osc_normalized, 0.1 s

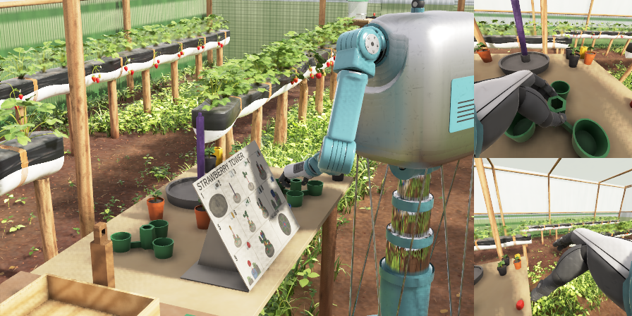R 414 -204 1052, 34 69 -64, 93 -18 31, 96, tips 15 -12 123, 21 106 124, 4 106 125. L 366 162 794, 47 -47 -74, -71 -71 0, 35, tips 15 -20 125, 21 -70 126, 4 -70 126. Base. Camera -1128 1547 1520, 76 -58 -30, -60 -80 0

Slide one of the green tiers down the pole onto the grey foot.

[0.000, 0.000, 0.000, 0.000, 0.000, 0.000, -1.00, 0.000, 0.000, 0.000, 0.000, 0.000, 0.000, 0.000, 0.000, 0.000, 0.000, 0.000, 0.000, 0.000, 0.000, 0.000, 0.61, 0.003, -0.047, -0.012, 0.000, 0.028, -0.006, 0.000, 0.014, -0.003, 0.000, 0.000, 0.000]
